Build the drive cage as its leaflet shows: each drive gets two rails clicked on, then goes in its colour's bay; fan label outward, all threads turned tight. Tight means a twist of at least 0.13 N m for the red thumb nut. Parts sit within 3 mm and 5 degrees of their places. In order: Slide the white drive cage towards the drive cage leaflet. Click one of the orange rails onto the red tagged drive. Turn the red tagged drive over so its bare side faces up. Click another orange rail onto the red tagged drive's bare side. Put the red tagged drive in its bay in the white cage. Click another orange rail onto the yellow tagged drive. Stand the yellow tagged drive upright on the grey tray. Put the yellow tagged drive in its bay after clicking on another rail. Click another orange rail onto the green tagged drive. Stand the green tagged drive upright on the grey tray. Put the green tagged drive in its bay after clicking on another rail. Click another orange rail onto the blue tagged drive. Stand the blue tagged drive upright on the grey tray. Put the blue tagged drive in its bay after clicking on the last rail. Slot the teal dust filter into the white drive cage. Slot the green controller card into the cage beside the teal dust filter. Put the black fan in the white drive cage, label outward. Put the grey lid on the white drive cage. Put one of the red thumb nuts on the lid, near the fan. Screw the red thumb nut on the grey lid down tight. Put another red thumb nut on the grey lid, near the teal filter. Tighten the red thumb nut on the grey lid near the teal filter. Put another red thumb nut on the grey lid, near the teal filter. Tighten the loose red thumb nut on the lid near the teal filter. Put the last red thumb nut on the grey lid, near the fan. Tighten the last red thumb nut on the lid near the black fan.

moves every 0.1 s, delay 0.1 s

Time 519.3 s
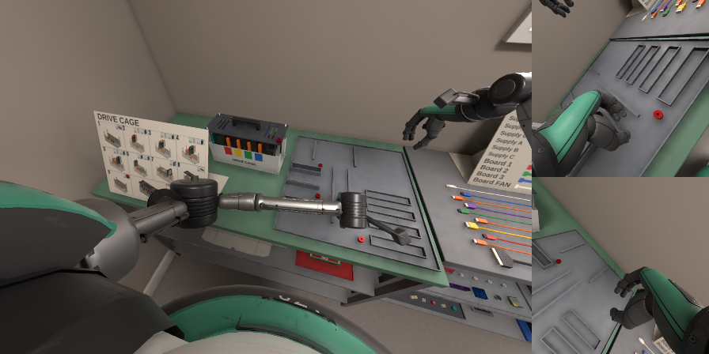C549 R611579356500600500503500600028t515525624i524568625m507568625r490540566l479539560e609561257 L564623315500600500439500421025t515473624i524433626m506433626r490460566l478461560e461576303 E517549

B501507453
B501505468
B500502485
hold
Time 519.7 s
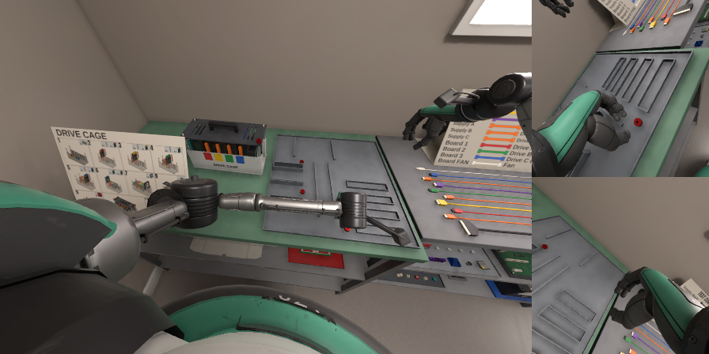C549 R611579356500600500503500600028t515525624i524568625m507568625r490540566l479539560e609561255 L564623315500600500439500421025t515473624i524433626m506433626r490460566l478461560e462576304 E517549

hold
hold
hold
L504504498
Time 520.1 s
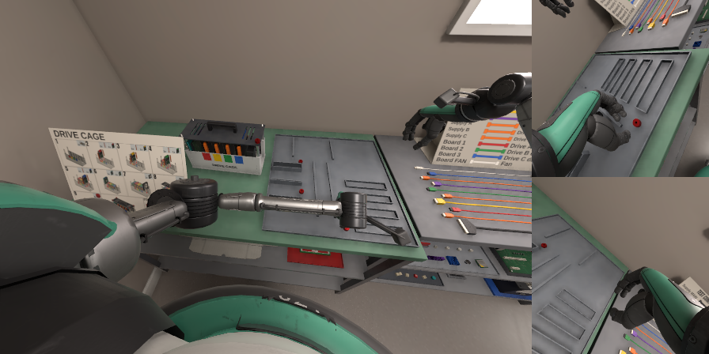C549 R611579356500600500503500600028t515525624i524568625m507568625r490540566l479539560e609561254 L564623315500600500439500421025t515473624i524433626m506433626r490460566l478461560e463576304 E517549

L509509495
L510512494
L508513495
L503512498
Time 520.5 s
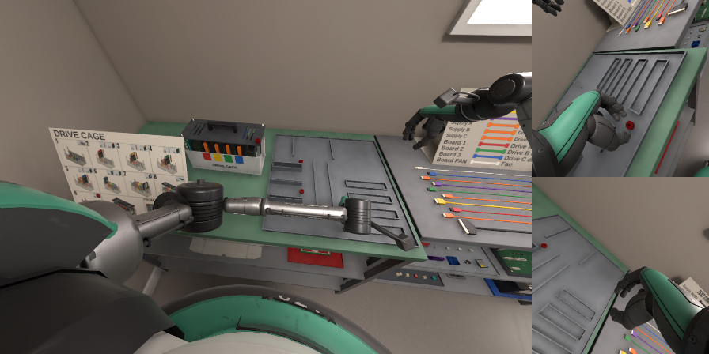C549 R611579356500600500503500600028t515525624i524568625m507568625r490540566l479539560e609561254 L568627313499600500439500421025t515473624i524433626m506433626r490460566l478461560e466577302 E517549

L500510499
L499506500
L500502500
hold
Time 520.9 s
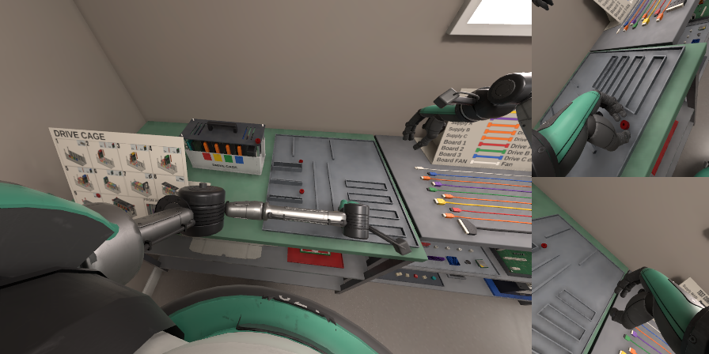C549 R611579356500600500503500600028t515525624i524568625m507568625r490540566l479539560e609561254 L568631313500600500439500421025t515473624i524433626m506433626r490460566l478461560e467579301 E517549

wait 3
L500500500
L500502500
L500504499
L500504499
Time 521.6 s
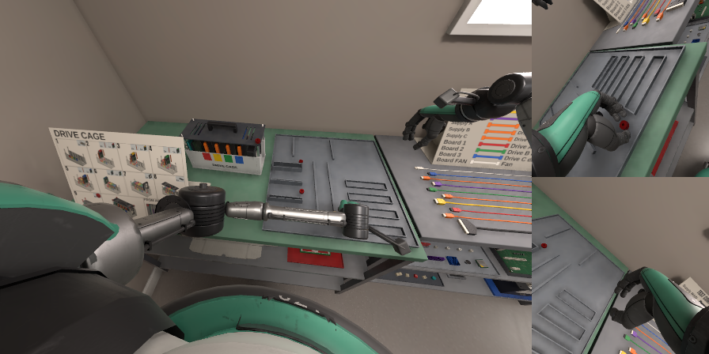C549 R611579356500600500503500600028t515525624i524568625m507568625r490540566l479539560e609561254 L568632313500600500439500421025t515473624i524433626m506433626r490460566l478461560e467579301 E517549

L500504500
L500500500
hold
hold
hold
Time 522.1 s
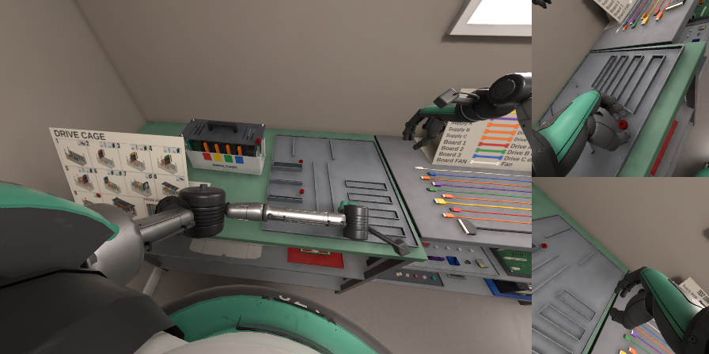C549 R611579356500600500503500600028t515525624i524568625m507568625r490540566l479539560e609561254 L568632313500600500439500421025t515473624i524433626m506433626r490460566l478461560e467579300 E517549

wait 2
L500499500
Lt500497500i500503500m500503500
L500499500500501500500t500495500i500506500m500505500
Lt500495500m500506500
Lt500496500i500506500m500506500
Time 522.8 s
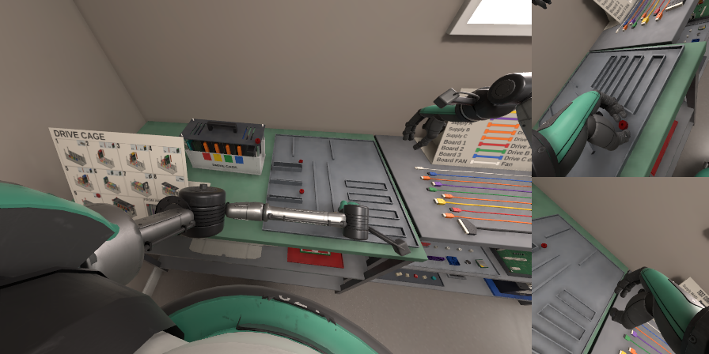C549 R611579356500600500503500600028t515525624i524568625m507568625r490540566l479539560e609561254 L568632313500600500438500421021t515471624i524436626m506436626r490460566l478461560e467579300 E517549

Lt500496500i500506500m500506500
L500499500500499500500t500496500i500506500m500506500
Lt500499499i500502499m500502499
Lt500494498i499502499m500502498r500500499l501500499
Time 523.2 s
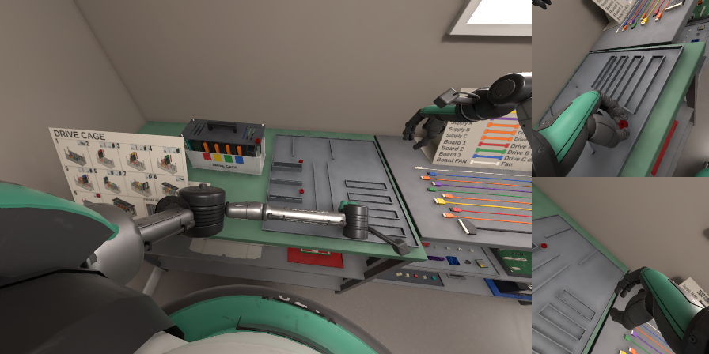C549 R611579356500600500503500600028t515525624i524568625m507568625r490540566l479539560e609561254 L568632313500600500438500421012t515468625i524441626m506441626r490460566l478461560e467579300 E517549

Lt501489496i499503498m500504497r500500497l501500497
L500495500t501487496i499505498m500505497
L500490500r500500497l501500497
L499488500t501489497i499506498r500500497l501500497
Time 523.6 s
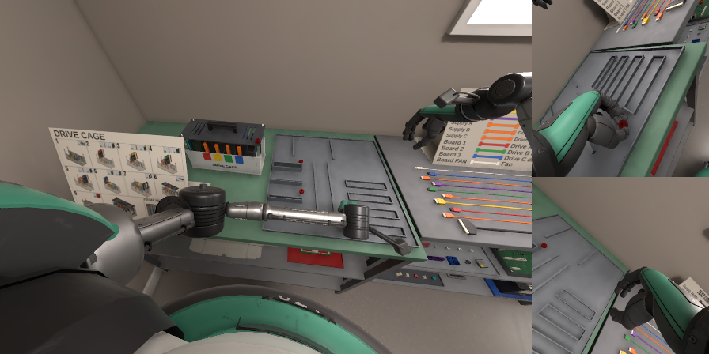C549 R611579356500600500503500600028t515525624i524568625m507568625r490540566l479539560e609561254 L568631313500600500439500421010t515467624i524442625m506442625r490460564l479461557e467579300 E517549

L500489499
L500493500r500500497l500500498
Lm500506498r500499497l500500498
hold
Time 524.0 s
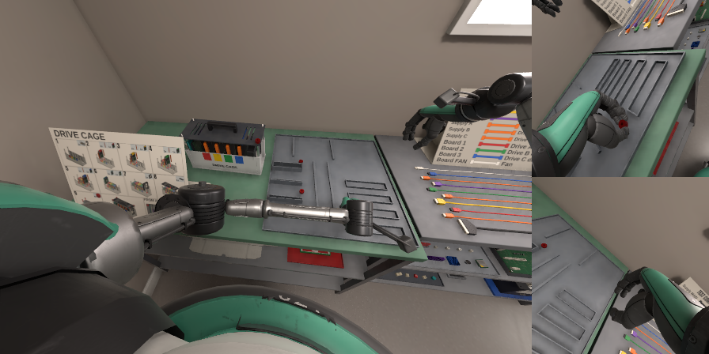C549 R611579356500600500503500600028t515525624i524568625m507568625r490540566l479539560e609561254 L568627313500600500439500421010t515467624i524442625m506442625r490460561l479461555e467578301 E517549

Lr500499497l500499498
L500498500
L498489501
L495478502r500499499l500499499
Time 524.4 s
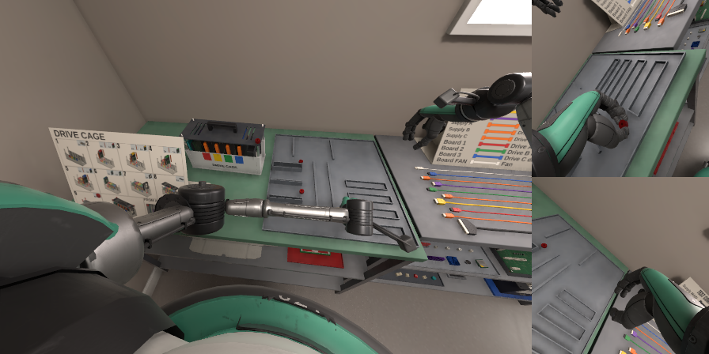C549 R611579356500600500503500600028t515525624i524568625m507568625r490540566l479539560e609561254 L568627313500600500439500421010t515467624i524442625m506442625r490459557l479460552e467578301 E517549

L491463504
L489450506e493485515
L488445506r499499499l500499499e494482517
L488444506e496482515
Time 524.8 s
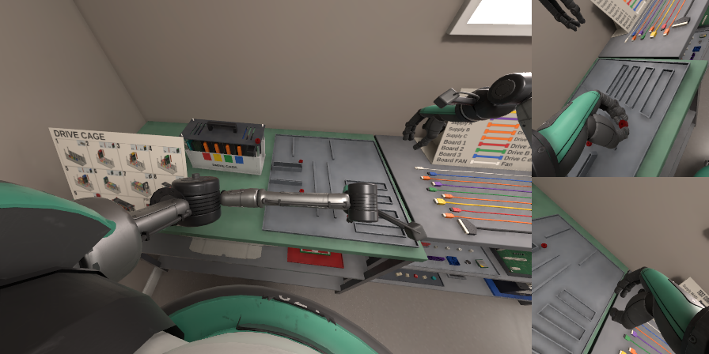C549 R611579356500600500503500600028t515525624i524568625m507568625r490540566l479539560e609561254 L565612314500600500439500421010t515467624i524442625m506442625r490458557l478459551e464574306 E517549

L488444506e498482513
L487443507e499481513
L483445509500499500500e496479514
L477449511e489472518
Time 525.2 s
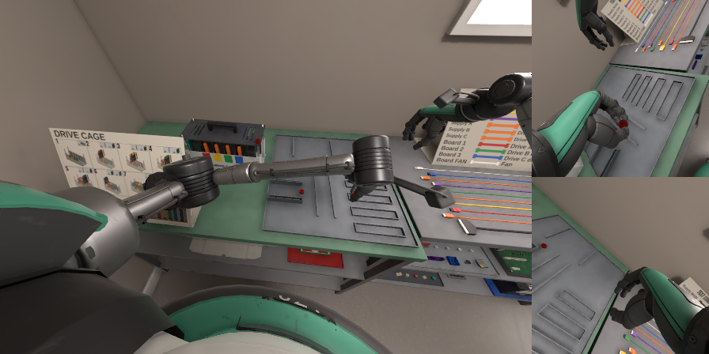C549 R611579356500600500503500600028t515525624i524568625m507568625r490540566l479539560e609561254 L559588317500600500439500421010t515467624i524442625m506442625r489458556l478458551e463566312 E517549

L467459516499497501500e478475517
L458470521499495501500e469485511
L452483523500494500500
L449493524500494500500
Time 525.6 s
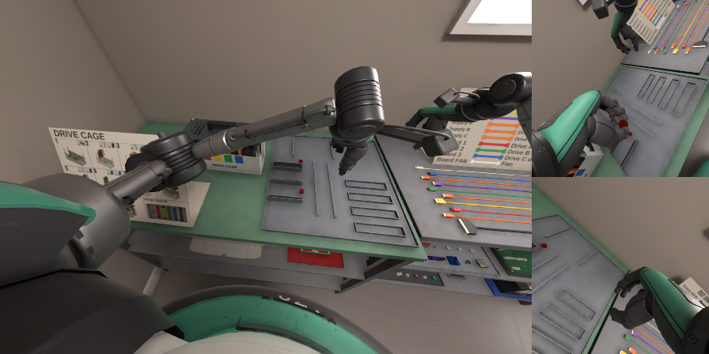C549 R611579356500600500503500600028t515525624i524568625m507568625r490540566l479539560e609561254 L548571323500600500441500419010t515467624i524442625m506442625r489458556l478458551e454557318 E517549

L448498525500494501500
L448499525500494501500
L448500525500493501500
L448500525499493501500
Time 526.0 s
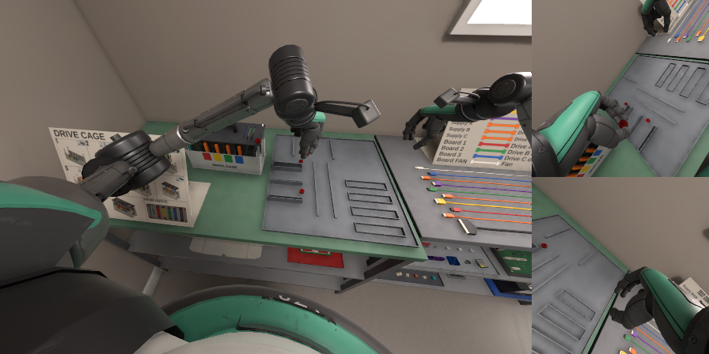C549 R611579356500600500503500600028t515525624i524568625m507568625r490540566l479539560e609561254 L524568335500600501450501414010t515467624i524442625m506442625r489458556l478458551e433558316 E517549

L448500525500493500500e454492484
L448500525500494500500e455490481
L449499524500494501500e459488480
L449499524500493501500e464489479
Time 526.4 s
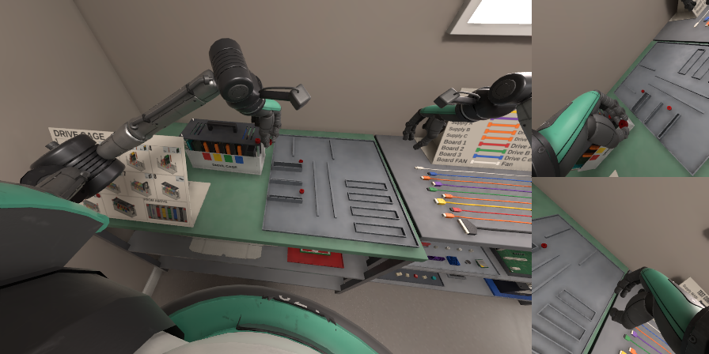C549 R611579356500600500503500600028t515525624i524568625m507568626r490540566l479539560e609561254 L501568347500600500459500409010t515467624i524442625m506442625r489458556l478458551e413555309 E517549

L449499525500493500500e467491477
L449499525500493500500
L448499525500493501500
L448499524500494501500
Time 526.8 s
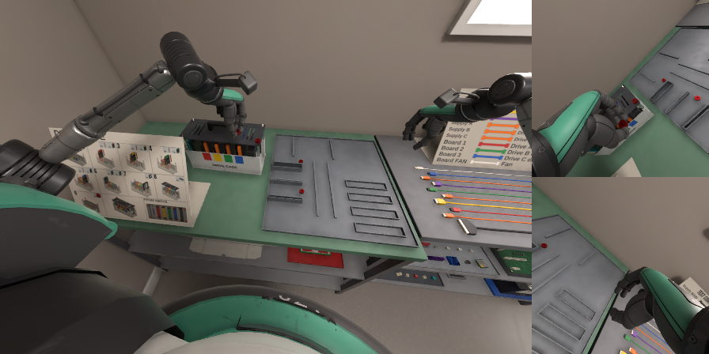C549 R611579356500600500503500600028t515525624i524568625m507568625r490540566l479539560e609561254 L479568358500600500468500405010t515467624i524442625m506442625r489458556l478458551e398550300 E517549

L449499524501494500500
L449500525501493500500
L448501525500493500500
L449503525500494500500
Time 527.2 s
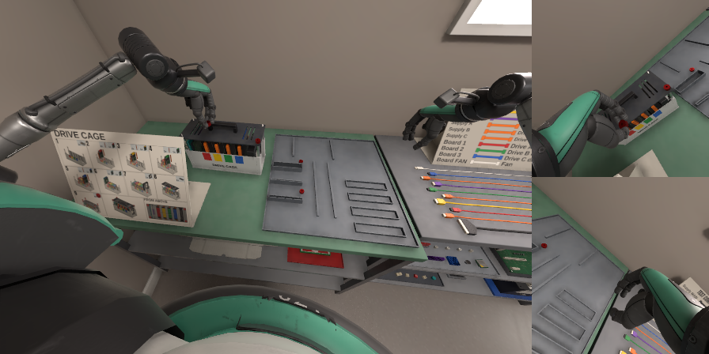C549 R611579356500600500503500600028t515525624i524568625m507568625r490540566l479539560e609561254 L459568368500600500476500403010t515467624i524442625m506442625r489458556l478458551e388542291 E517549

L451509524501495500500
L452517523501496501500
L455526521500497501500
L461532518500498500500
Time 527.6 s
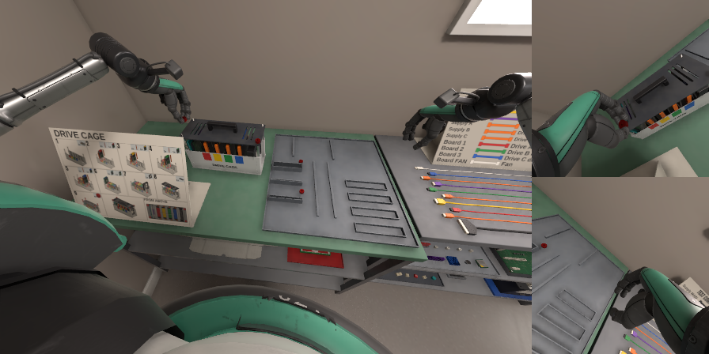C549 R611579356500600500503500600028t515525624i524568625m507568625r490540566l479539560e609561254 L435573380500600500485500401010t515467624i524442625m506442625r489458556l478458551e384537285 E517549

L472529514501499500500
L482522509
L492511504
hold
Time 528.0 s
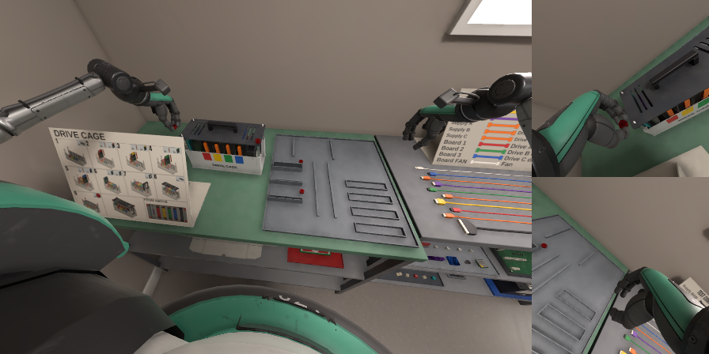C549 R611579356500600500503500600028t515525624i524568625m507568625r490540566l479539560e609561254 L422585386500600500487500401010t515467624i524442625m506442625r489458556l478458551e384538284 E517549

hold
hold
L500500500
L503502501
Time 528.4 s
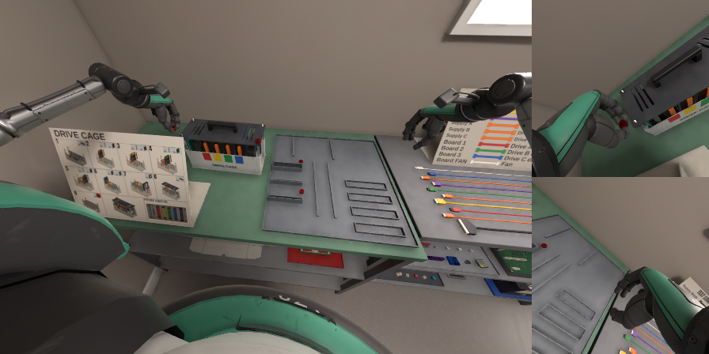C549 R611579356500600500503500600028t515525624i524568625m507568625r490540566l479539560e609561254 L421586387500600501487501401010t515467624i524442625m506442625r489458556l478458551e383538284 E517549

L508506503
L510508503
L509510502
L505508501
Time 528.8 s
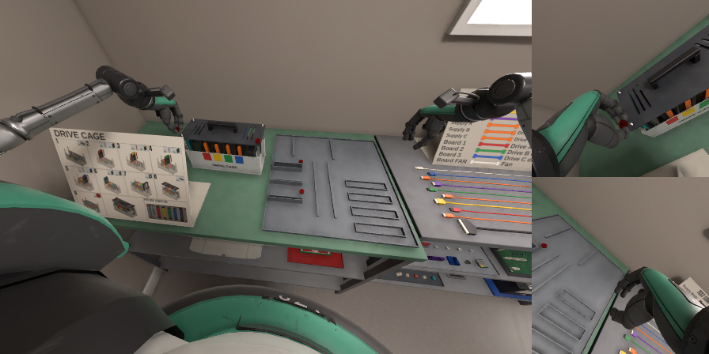C549 R611579356500600500503500600028t515525624i524568625m507568625r490540566l479539560e609561254 L424588388500600500487500401010t515467624i524442625m506442625r489458556l478458551e385541286 E517549

hold
hold
hold
L500500500
L500502500
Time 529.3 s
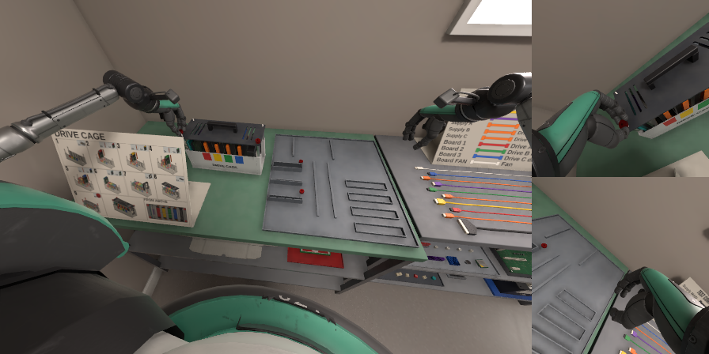C549 R611579356500600500503500600028t515525624i524568625m507568625r490540566l479539560e609561254 L425590388500600501487501401010t515467624i524442625m506442625r489458556l478458551e385542286 E517549

L500503500
L500504500
L500504500
L500505499
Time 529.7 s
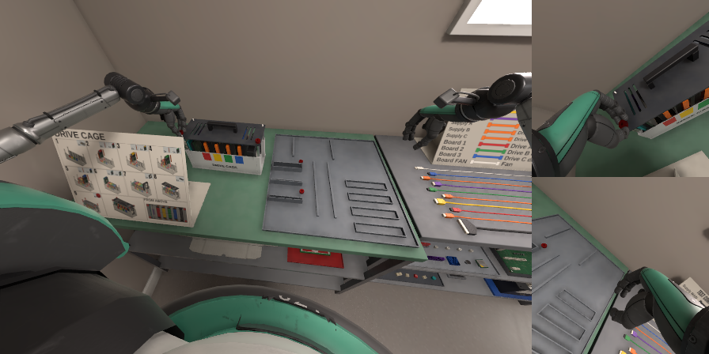C549 R611579356500600500503500600028t515525624i524568625m507568625r490540566l479539560e609561254 L425591388500600501487501401010t515467624i524443625m506442625r489458556l478458551e386542286 E517549

L501505499
L501504499
L500499499
hold
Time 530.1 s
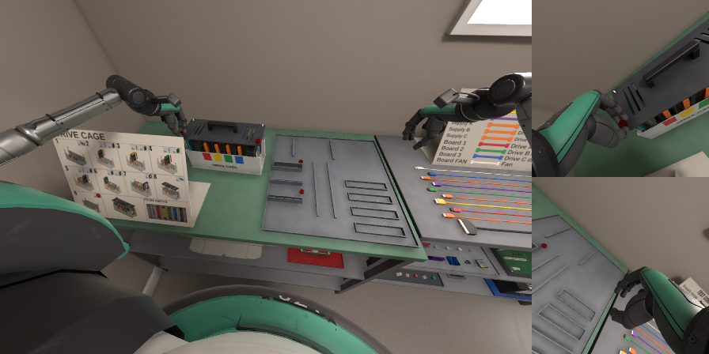C549 R611579356500600500503500600028t515525624i524568625m507568626r490540566l479539560e609561254 L425592388500600501487501401010t515466624i524442625m506441626r489458556l478458551e386543286 E517549

Lt502491497m499508496r500499500
hold
hold
hold
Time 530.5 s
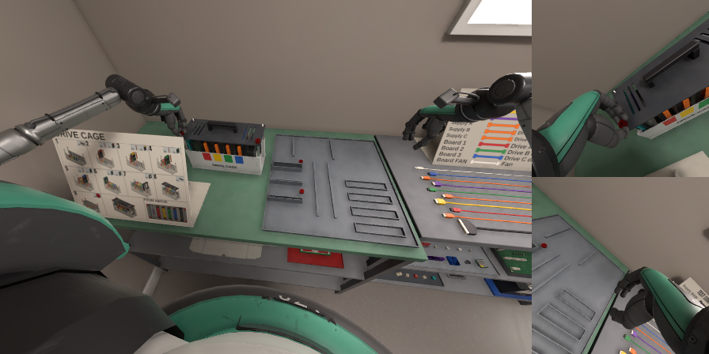C549 R611579356500600500503500600028t515525624i524568625m507568625r490540566l479539560e609561254 L425592388500600501487501401010t516466624i524442625m506442625r490457556l478458551e386543286 E517549

L501499499499519500500t501489497
L500499499499537500500
L499499499499544500500
L499499499499545500500t500490497i498507498
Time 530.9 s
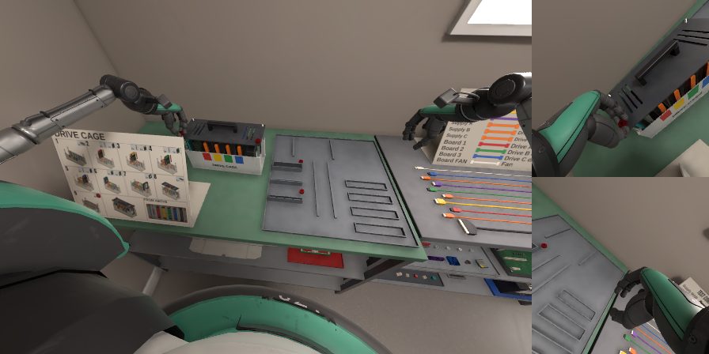C549 R611579356500600500503500600028t515525624i524568625m507568625r490540566l479539560e609561254 L425592388500600500461499408009t517466624i524442625m505442625r490457556l478458551e386543287 E517549

L499499499500545500500t499490497
L499500499500545500500
L499500499500545500500
L499500499499542500500t499493498i499506498m500505498
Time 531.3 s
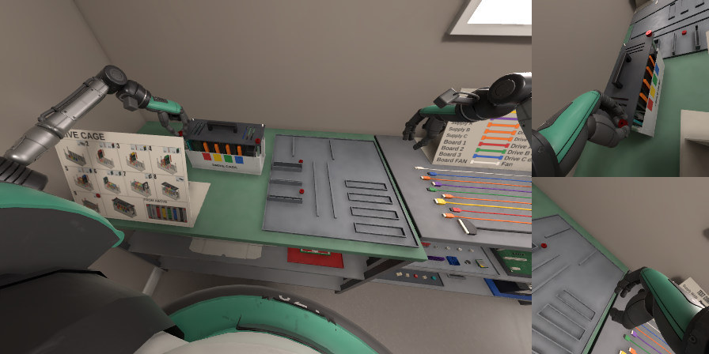C549 R611579356500600500503500600028t515525624i524568625m507568625r490540566l479539560e609561254 L425592388500600500412500453009t517465624i524442626m505442625r490457556l478458551e395550296 E517549

L500500499499527500500t500497499i500502499m500502499
L500500499500510500500t501500500i500499500m500499500
L499500498t501500500i500497500m500498500
Lt500501500i500497500m500498500
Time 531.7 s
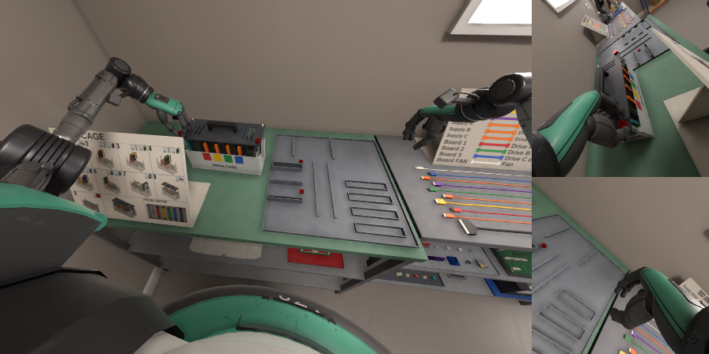C549 R611579356500600500503500600028t515525624i524568625m507568625r490540566l479539560e609561254 L425592388501600500400501492011t517467624i524442626m505441625r490457556l478458551e406548307 E517549

Lt500502500i500497500m500498500
Lt500506500i500493500m500494500r500501501l500501501
Lt499505500m501493500r500500503l501503503
L500499500500499500500r500501504l500501504
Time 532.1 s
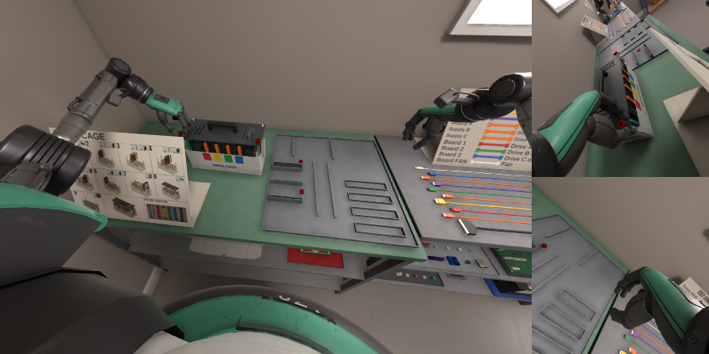C549 R611579356500600500503500600028t515525624i524568625m507568625r490540566l479539560e609561254 L425592388500600500400500492017t517469624i524437626m505437625r490457556l478458551e406549307 E517549

Lm501498500r500500505l501502504
Lt499501500m501501500r500502506l501501505
L500500500500496500500r500501504l501501504
L500500501500478501500r500500502l501500503
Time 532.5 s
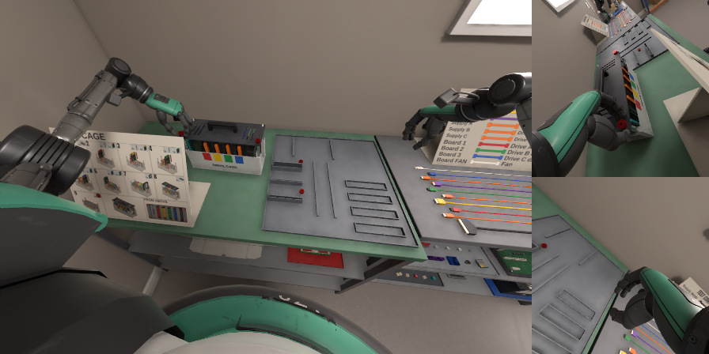C549 R611579356500600500503500600028t515525624i524568625m507568625r490540566l479539560e609561254 L425592388500600500400500491025t516473624i524433626m506432625r490458562l478461556e406549307 E517549

L500499502501458501500r500500502
L500497501501450500500l500500501e460494459
L501496499501450499500l500500501
L502498499502451499500r500501501
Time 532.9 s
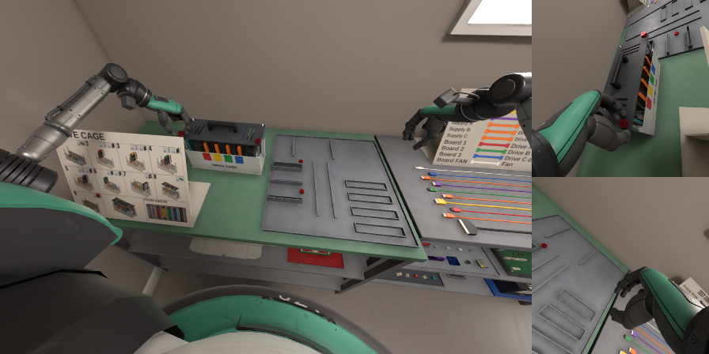C549 R611579356500600500503500600028t515525624i524568625m507568625r490540566l479539560e609561254 L425592388499600499413499451025t515473624i524433626m507433625r490459565l479461559e394549295 E517549

L502499500502453500500
L502500500501454499500
L501501500501453499500
L500500500501450500500
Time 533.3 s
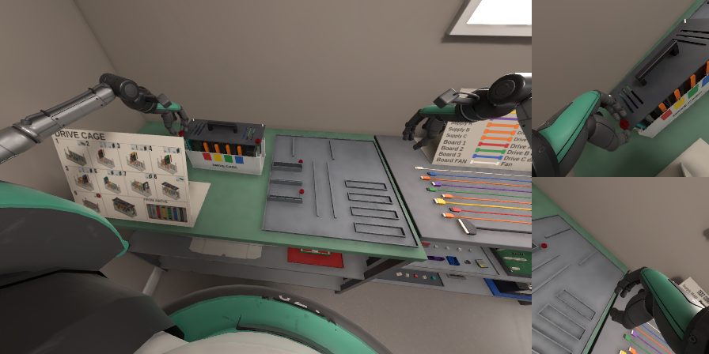C549 R611579356500600500503500600028t515525624i524568625m507568625r490540566l479539560e609561254 L425592388499600499476499403025t515473624i524433626m507433625r490460566l479461559e386543287 E517549

L499499500501447500500
L499500500501443500500
L500501499500441500500
L501502499500440501500
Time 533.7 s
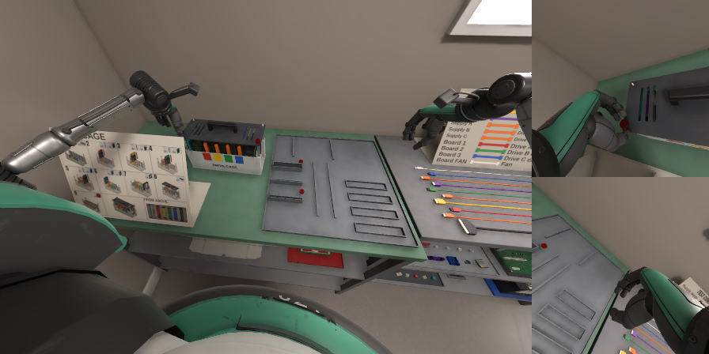C549 R611579356500600500503500600028t515525624i524568625m507568625r490540566l479539560e609561254 L425592388501600501552500415025t515473624i524433626m507433625r490460566l479461559e393551293 E517549

L501501499499453501500i500501500
L502500499499477501500
hold
hold
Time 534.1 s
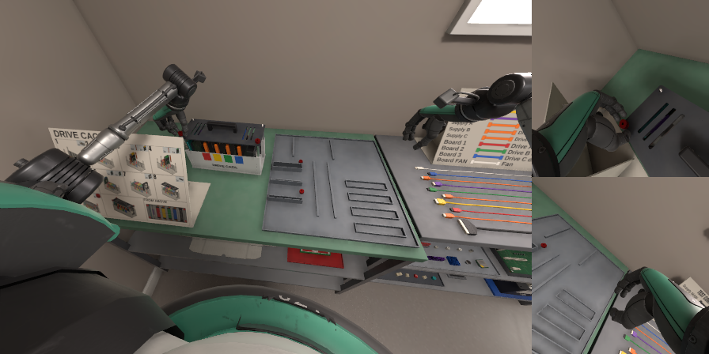C549 R611579356500600500503500600028t515525624i524568625m507568625r490540566l479539560e608561254 L425592388500600501593500463025t515473624i524433626m507433625r490460566l479461559e407558303 E517549

hold
hold
hold
L500500500
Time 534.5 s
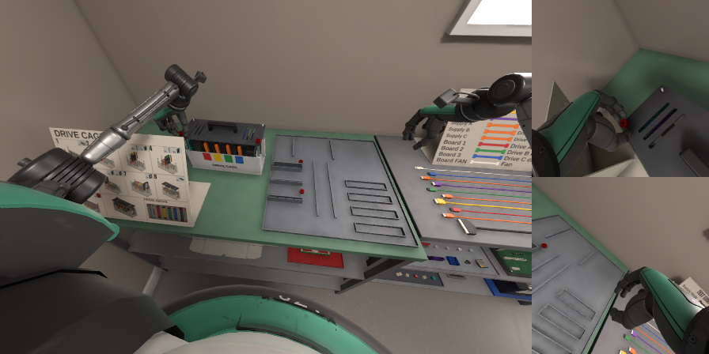C549 R611579356500600500503500600028t515525624i524568625m507568625r490540566l479539560e609561254 L425592388500600500593500463025t515473624i524434626m507433625r490460566l479461559e408558304 E517549

Lt500498500i500503500m500503500
L499500500500499500500t500496500i500506500m500505500
L499500502m500505500
Lt500496500i500506500m500505500
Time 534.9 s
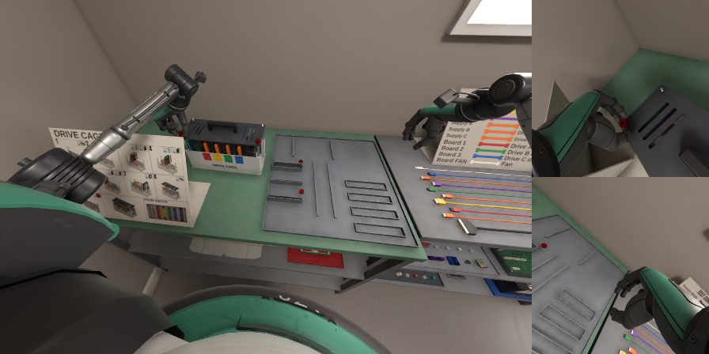C549 R611579356500600500503500600028t515525624i524568625m507568625r490540566l479539560e609561254 L425592388500600500593500464021t515472624i524436626m507436625r490460566l479461559e408558304 E517549

Lt500496500i500506500m500505500
L501500500500501500500t500501500i500506500m500505500
L500500500500506500500i500502500m500505500
L500501500499525499500t500496499i499503499m500502499
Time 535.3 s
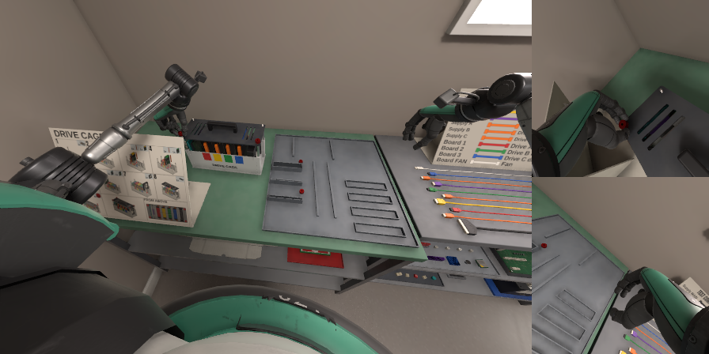C549 R611579356500600500503500600028t515525624i524568625m507568625r490540566l479539560e609561254 L425592389499600500593501464013t515469625i524442626m507441626r490460566l479461559e408558304 E517549

L501500500499546499500t501490498i498505498m499503498r500500498l500499498
L502499499500557500500t501489498i499505498m499503498r500500497l501500497
L501499499500559500500t500489497i499506498m500504498l501499497
L501499499500556499500t500489497i499507497m500505498r500500497l501499497
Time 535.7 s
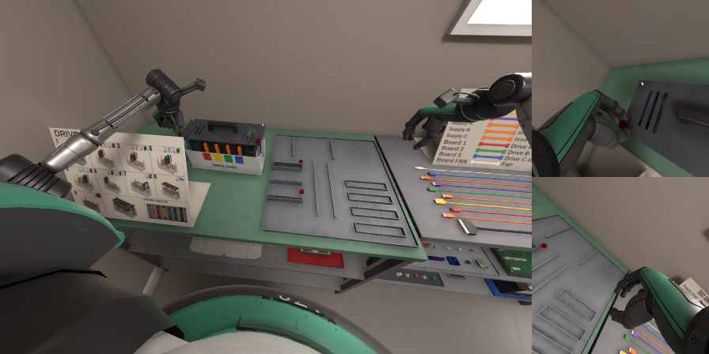C549 R611579356500600500503500600028t515525624i524568625m507568626r490540566l479539560e609561254 L425592389500600499566500425011t516469624i524443626m506443625r490460565l478461558e395554295 E517549

L502499499500553499500t500489497i498509497r500500497e479471482
L501499500500550499500m500506497l500500498
L500499500500547499500i498508497r500500497l500500498
L500499499500546499500i498507497l500500498
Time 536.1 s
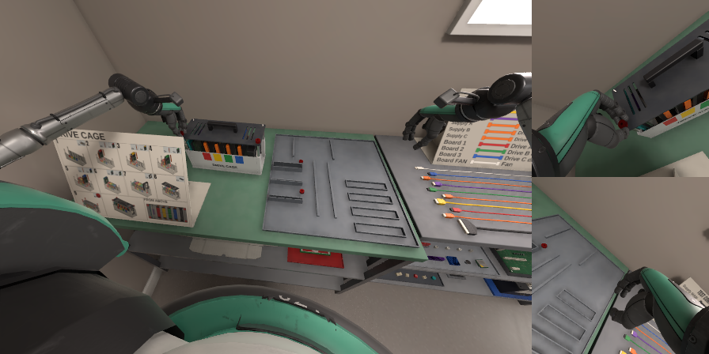C549 R611579356500600500503500600028t515525624i524568625m507568625r490540566l479539560e609561254 L425593388499600499490499401010t515467624i524443626m506442625r490460561l479460555e386543287 E517549

L500499499500546499500
L499499500500546499500r500500498l500500498
L499500500499549500500t500495499i499503499m500503499r500500499l500500499
L499500499499552501500t499500500i500501500m500499500r500500501l500500501
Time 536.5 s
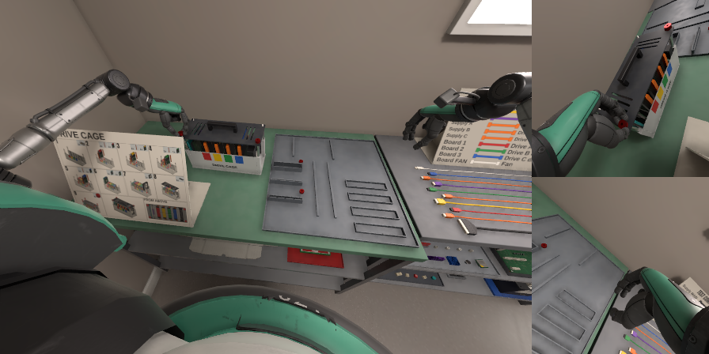C549 R611579356500600500503500600028t515525624i524568625m507568625r490540566l479539560e609561254 L425592388500600500422500437010t515468624i524443626m507442625r490460559l479460553e392548293 E517549

L500500499500543500500t500501500i500500499
L500500499500522500500t500502500i500500499m500498500
L499500499500496501500t500502500i500498500m500498500
L498499499500469501500t500503499i500497500m500496500
